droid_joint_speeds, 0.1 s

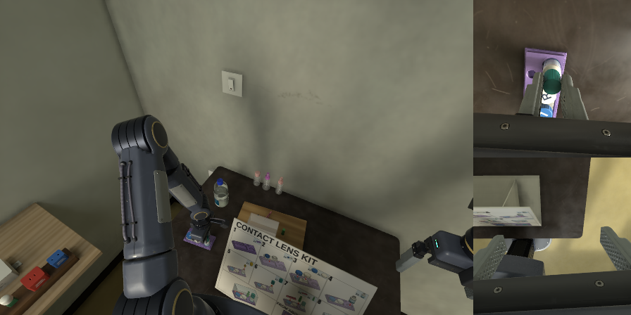R joints -26 -3 -23 112 -22 73 9, 337 -277 1120, 0 0 -100, 0 -100 0, 110. L joints 23 48 -3 119 -76 16 -34, 355 303 777, 1 0 -100, -99 -11 -1, 19. Torso joints 572. Base. Camera 47 33 1590, 66 29 -69, 40 -91 0

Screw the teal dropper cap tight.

[0.00, 0.00, 0.00, 0.00, 0.00, 0.00, 0.00, 0.00, 0.21, 0.01, 0.27, -0.01, -0.19, 0.19, -1.79, 1.00, 0.000, 0.000, 0.000, 0.00]
